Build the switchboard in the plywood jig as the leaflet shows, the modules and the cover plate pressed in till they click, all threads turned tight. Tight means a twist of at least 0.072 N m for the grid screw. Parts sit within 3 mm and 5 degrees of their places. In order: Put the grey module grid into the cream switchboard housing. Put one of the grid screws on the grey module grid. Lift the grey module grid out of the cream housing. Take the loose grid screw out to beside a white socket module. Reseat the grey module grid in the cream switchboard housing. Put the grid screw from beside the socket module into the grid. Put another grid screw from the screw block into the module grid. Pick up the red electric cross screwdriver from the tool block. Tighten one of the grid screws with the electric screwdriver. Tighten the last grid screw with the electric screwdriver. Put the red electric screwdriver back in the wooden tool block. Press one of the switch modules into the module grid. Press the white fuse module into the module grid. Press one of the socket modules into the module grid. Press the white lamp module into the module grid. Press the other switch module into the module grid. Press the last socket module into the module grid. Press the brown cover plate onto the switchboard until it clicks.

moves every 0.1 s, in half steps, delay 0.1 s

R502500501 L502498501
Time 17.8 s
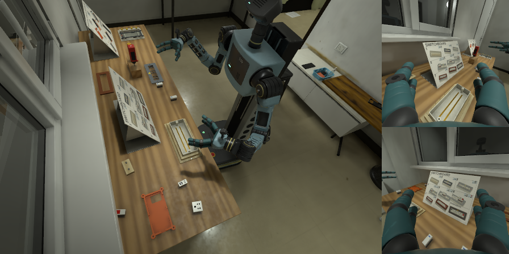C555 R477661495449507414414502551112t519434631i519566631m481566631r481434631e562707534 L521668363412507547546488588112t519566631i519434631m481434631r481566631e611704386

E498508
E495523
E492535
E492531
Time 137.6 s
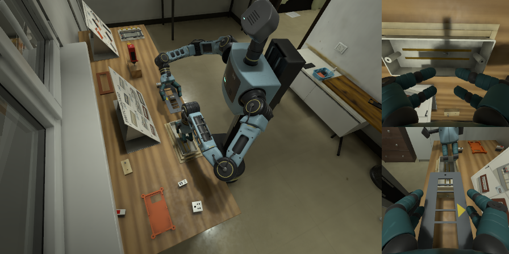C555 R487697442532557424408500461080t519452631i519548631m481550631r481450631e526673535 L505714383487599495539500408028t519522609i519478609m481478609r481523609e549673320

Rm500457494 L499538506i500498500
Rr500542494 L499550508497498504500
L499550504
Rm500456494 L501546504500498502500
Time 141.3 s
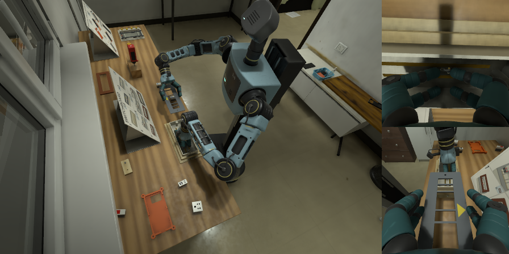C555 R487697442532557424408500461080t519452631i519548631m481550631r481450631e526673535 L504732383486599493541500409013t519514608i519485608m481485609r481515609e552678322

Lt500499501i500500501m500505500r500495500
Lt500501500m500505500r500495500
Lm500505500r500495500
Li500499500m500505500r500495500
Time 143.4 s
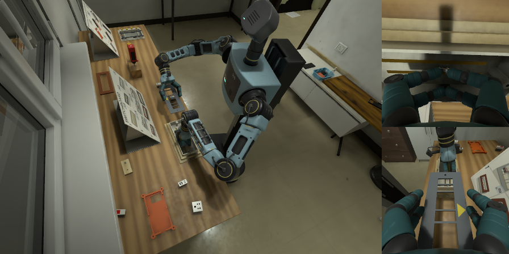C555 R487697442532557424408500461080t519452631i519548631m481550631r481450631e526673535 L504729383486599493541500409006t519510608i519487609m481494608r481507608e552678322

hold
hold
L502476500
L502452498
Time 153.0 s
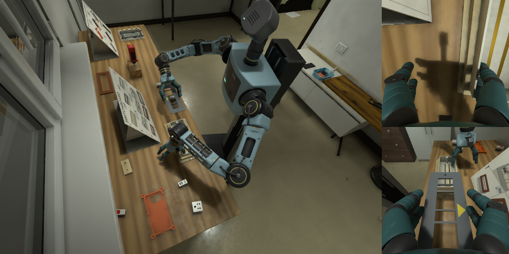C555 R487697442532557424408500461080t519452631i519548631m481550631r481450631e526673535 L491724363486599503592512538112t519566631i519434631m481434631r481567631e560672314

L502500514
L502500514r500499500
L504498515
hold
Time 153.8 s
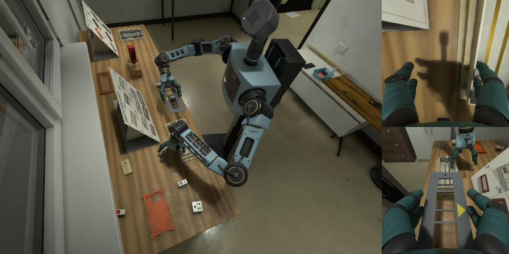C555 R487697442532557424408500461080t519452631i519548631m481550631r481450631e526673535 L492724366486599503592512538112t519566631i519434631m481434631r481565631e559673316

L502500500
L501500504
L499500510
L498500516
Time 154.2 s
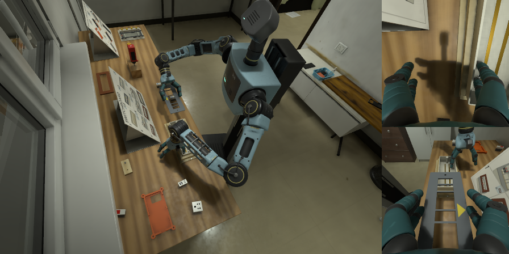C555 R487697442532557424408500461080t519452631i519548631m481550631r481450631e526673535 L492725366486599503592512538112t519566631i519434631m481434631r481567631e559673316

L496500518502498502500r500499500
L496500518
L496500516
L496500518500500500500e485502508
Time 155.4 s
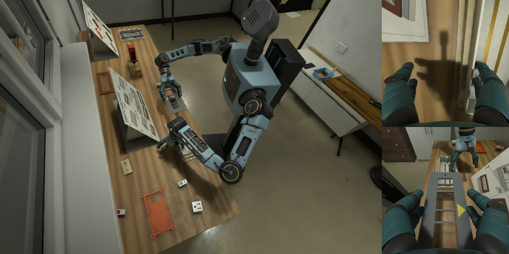C555 R487697442532557424408500461080t519452631i519548631m481550631r481450631e526673535 L490725372486599504592512538112t519566631i519434631m481434631r481566631e555675319

hold
hold
L500500502500498502500
L499500504500494502500
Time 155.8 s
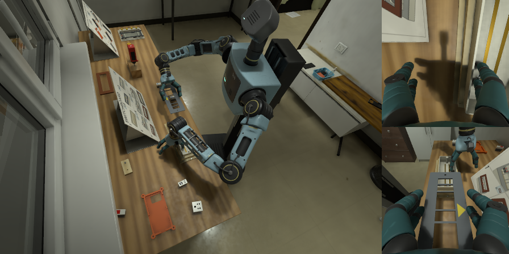C555 R487697442532557424408500461080t519452631i519548631m481550631r481450631e526673535 L490725372486599504592512539112t519566631i519434631m481434631r481566631e555675319

L499500506500492502500r500498501
L499500506500492502500
L499500506500492500500
L499500506500492500500
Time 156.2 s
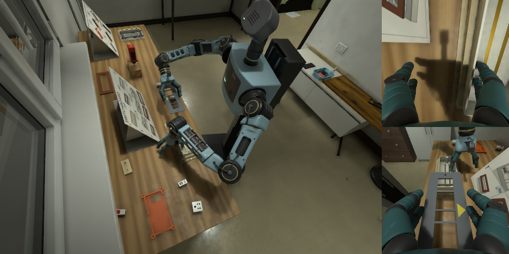C555 R487697442532557424408500461080t519452631i519548631m481550631r481450631e526673535 L489725372485599503590512542112t519566631i519434631m481434631r481566631e554676319

L499500506500492500500
L499500506500492502500r500499501
L497498506500492502500
L497498506500492502500
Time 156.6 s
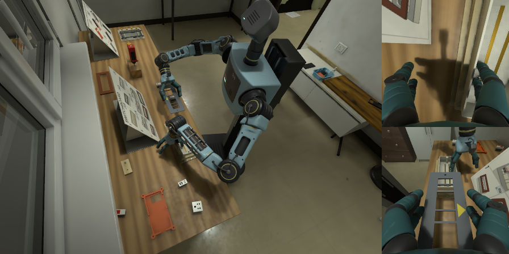C555 R487697442532557424408500461080t519452631i519548631m481550631r481450631e526673535 L489725373485599502588512546112t519566631i519434631m481434631r481566631e553676320

L497500506500490502500
L499500506500490502500
L499500506500492500500r500499500
L499500508500492500500
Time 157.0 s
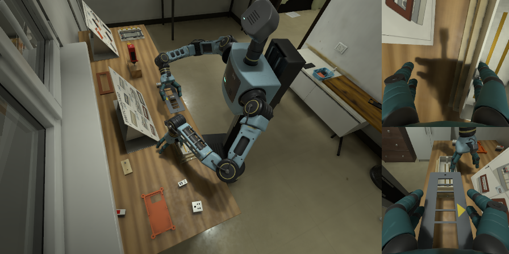C555 R487697442532557424408500461080t519452631i519548631m481550631r481450631e526673535 L488724374485599501585512551112t519566631i519434631m481434631r481566632e552677321

L499500508500492500500
L499500508500492502500
L499498506500492502500
L499498506500492502500
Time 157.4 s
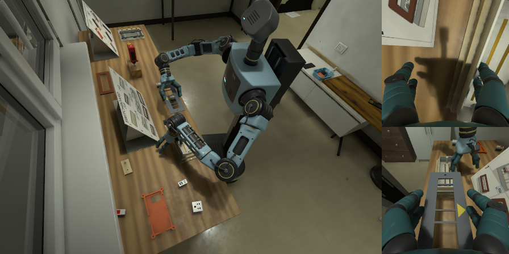C555 R487697442532557424408500461080t519452631i519548631m481550631r481450631e526673535 L488725375485599501583512554112t519566631i519434631m481434631r481566631e551678322

hold
L500500502
Lr500500499
hold
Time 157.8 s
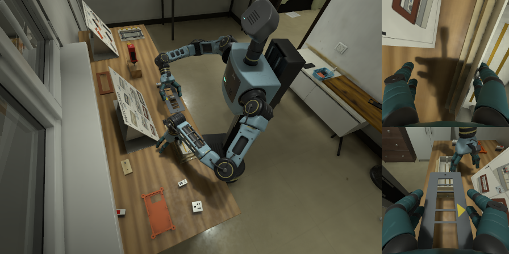C555 R487697442532557424408500461080t519452631i519548631m481550631r481450631e526673535 L488724376485599500582512557112t519566631i519434631m481434631r481566631e551678323

hold
hold
L503494496498502498500
L503490490494504497500
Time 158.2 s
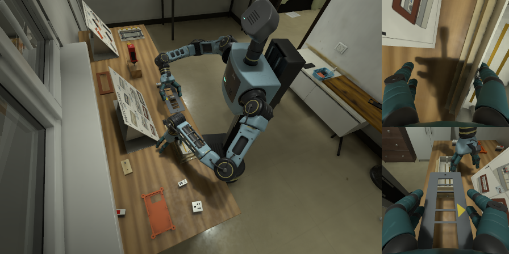C555 R487697442532557424408500461080t519452631i519548631m481550631r481450631e526673535 L488725376485599500582513557112t519566631i519434631m481434631r481566631e551679323

L504492484491508495500
L507496481489510492500
L507498479487512490500
L507500479487510490500
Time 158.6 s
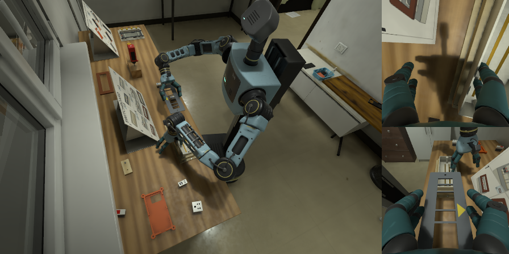C555 R487697442532557424408500461080t519452631i519548631m481550631r481450631e526673535 L488724374488599496584512552112t519566631i519434631m481434631r481565631e550678323

L504506484491508495500
L505510493
L506508499
L508504501
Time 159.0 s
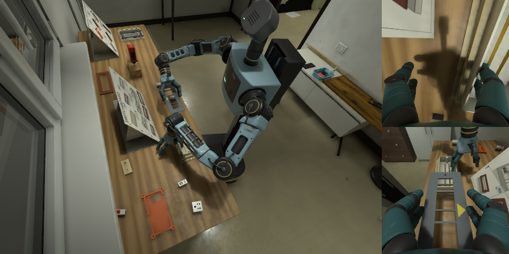C555 R487697442532557424408500461080t519452631i519548631m481550631r481450631e526673535 L489725371491599492587512548112t519566631i519434631m481434631r481565631e549677323

hold
L506500503
hold
hold
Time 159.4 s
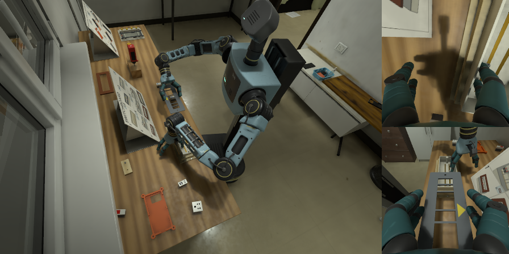C555 R487697442532557424408500461080t519452631i519548631m481550631r481450631e526673535 L490725371491599492587512548112t519566631i519434631m481434631r481565631e550677323

hold
hold
hold
L502482500t500490500i500510500m500509499r500489500
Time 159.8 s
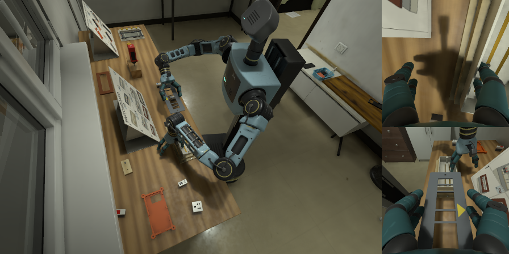C555 R487697442532557424408500461080t519452631i519548631m481550631r481450631e526673535 L490725372491599492587512548112t519566631i519434631m481434631r481565631e550677323

L504460501t500488500i500513500m500512499r500487500
L508426503500502500500t500488500i500512500m500511500r500487500
L511408506498506498500t500489500i500512500m500511500r500488500e475464491
L517424508501520496500t500488499i500512498m500512499r500487496e478458487
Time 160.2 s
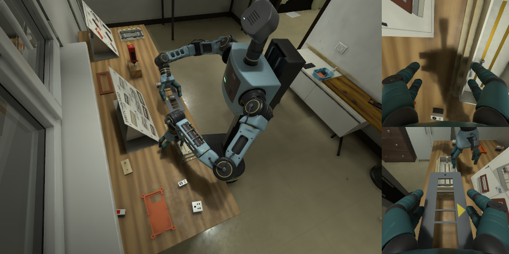C555 R487697442532557424408500461080t519452631i519548631m481550631r481450631e526673535 L490718372490599492587512547092t519554631i519446631m481445631r481553631e549676323

L521454511501534494500t500488494i500512494m500512496r500487491e486466488
L520482513501544492500t500488487i500513487m500512489r500485485e495480491
L522496515501548492500t500484483i500517483m500517483r500485484
L522500515501550492500t500487485i500514485m500515484r500488487
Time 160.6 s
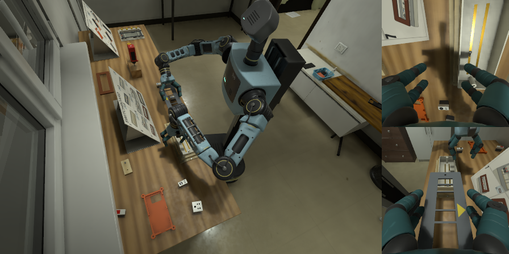C555 R487697442532557424408500461080t519452631i519548631m481550631r481450631e526673535 L493710374492599493595510530061t519538623i519461624m481460626r481537621e546670320

L522502515503550492500t500490490i500511489m500512488r500490491
L522502515503550492500t500492494i500508493m500508492r500491494
L522504515503550492500t500498499i500503499m500504498r500498499
L522504515501550492500t500498499i500502499m500503499r500498499
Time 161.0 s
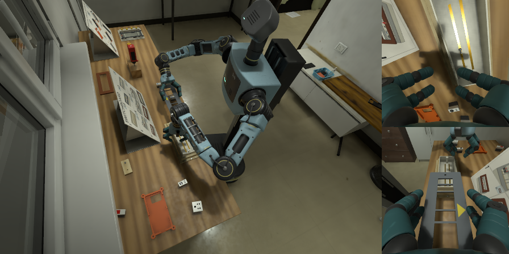C555 R487697442532557424408500461080t519452631i519548631m481550631r481450631e526673535 L497711376495600497600505502033t519524610i519475611m481474611r481524610e547670320

L520502515501550494500t500497499i500502499m500502498r500498499
L520502515501550494500t500498499i500501498m500501498r500498499
L522502515503550492500t500497499i500502498r500497499
L522504515503548492500t500499500i500502499m500503499r500498499
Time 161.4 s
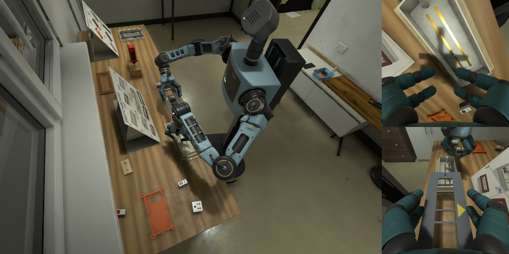C555 R487697442532557424408500461080t519452631i519548631m481550631r481450631e526673535 L500711379498600498596502474029t519522609i519477610m481477609r481522609e546669320

L522502515503548492500t500498499i500504498m500504498r500497498
L522502515501550492500i500502499m500502499r500498499
L520502515501550492500t500500501i500501500m500501500r500500501
L522504517501550492500t500501501r500501501
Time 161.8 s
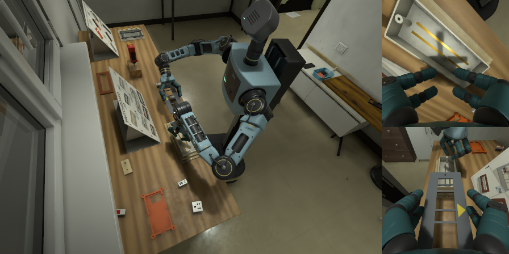C555 R487697442532557424408500461080t519452631i519548631m481550631r481450631e526673535 L503712381502600499585498448025t519520608i519479608m481479608r481520608e546669320

L522504517503550492500
L522502515503550492500
L520504515503550494500
L520512515501546494500
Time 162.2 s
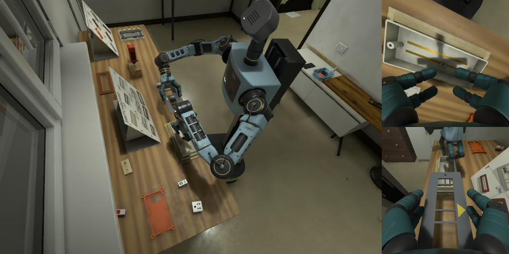C555 R487697442532557424408500461080t519452631i519548631m481550631r481450631e526673535 L507712384506600499567495426026t519521609i519479609m481479609r481521609e545669321

L518522513501540494500
L513536508501528496500
L508546503
L504536501
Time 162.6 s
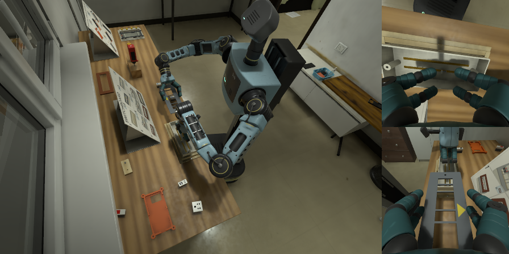C555 R487697442532557424408500461080t519452631i519548631m481550631r481450631e526673535 L509717386509600498549494413026t519521609i519479609m481479609r481521609e544670322

L504522501
hold
hold
hold
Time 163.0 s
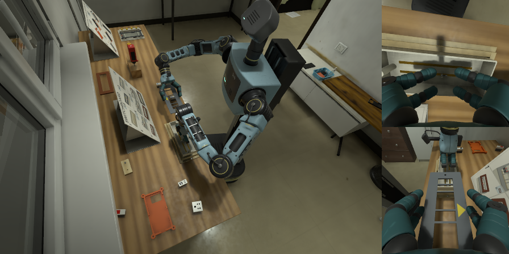C555 R487697442532557424408500461080t519452631i519548631m481550631r481450631e526673535 L509720386509600498548494413026t519521609i519479609m481479609r481521609e545672322

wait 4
L502518500500502500500
L502538498500506500500
L504552499502508500500
L504556499
